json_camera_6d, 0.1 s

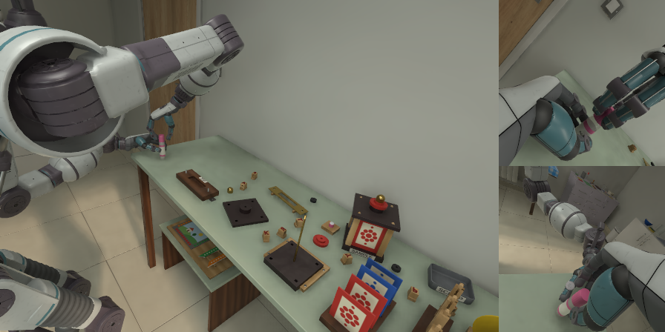R -421 -144 1292, -11 88 47, -99 -5 -13, 37, tips 22 28 153, 33 85 155, 9 85 154. L -438 -89 1327, 90 40 -18, -35 40 -84, 20, tips 22 -38 153, 33 -78 155, 8 -78 154. Base. Camera 649, 10 -88 -47
{"right": {"position": [-0.421, -0.144, 1.292], "rotation": [0.095, 0.477, -0.874, -0.990, -0.048, -0.134], "gripper": 0.037, "thumb": [0.022, 0.028, 0.153], "index": [0.033, 0.085, 0.155], "middle": [0.009, 0.085, 0.154]}, "left": {"position": [-0.438, -0.089, 1.327], "rotation": [0.265, -0.822, -0.503, -0.354, 0.402, -0.844], "gripper": 0.020, "thumb": [0.022, -0.038, 0.153], "index": [0.033, -0.078, 0.155], "middle": [0.008, -0.078, 0.154]}, "base": [0.000, 0.000, 0.000]}

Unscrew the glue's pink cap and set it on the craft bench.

{"right": {"position": [-0.421, -0.145, 1.292], "rotation": [0.094, 0.479, -0.872, -0.990, -0.048, -0.133], "gripper": 0.029, "thumb": [0.021, 0.032, 0.153], "index": [0.033, 0.080, 0.155], "middle": [0.009, 0.080, 0.154]}, "left": {"position": [-0.438, -0.089, 1.327], "rotation": [0.265, -0.823, -0.503, -0.351, 0.403, -0.845], "gripper": 0.006, "thumb": [0.025, -0.063, 0.145], "index": [0.031, -0.065, 0.150], "middle": [0.008, -0.066, 0.150]}, "base": [0.000, 0.000, 0.000]}
